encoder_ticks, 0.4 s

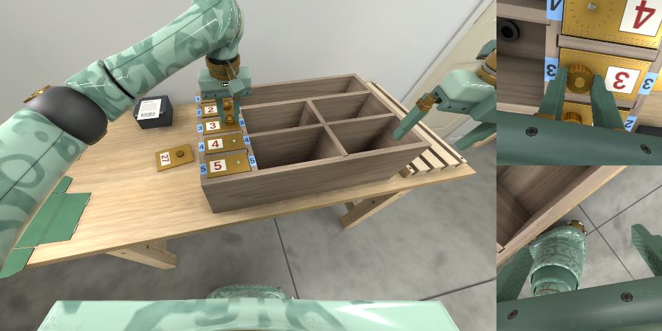R joints 100 74 -71 114 -132 135 3, 427 -373 237, 0 1 -100, -21 -98 -1, 110. L joints 92 12 -67 79 128 -137 -58, 552 50 187, 0 -1 -100, -13 99 -1, 27. Torso joints 261. Base. Head 0 54. Camera 172 0 499, 58 0 -81, 0 -100 0
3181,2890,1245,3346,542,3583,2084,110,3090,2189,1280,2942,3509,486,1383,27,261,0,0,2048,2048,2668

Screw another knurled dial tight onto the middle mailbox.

3181,2891,1245,3347,542,3584,2084,110,3064,2181,1318,2946,3512,441,854,0,261,0,0,2048,2048,2668
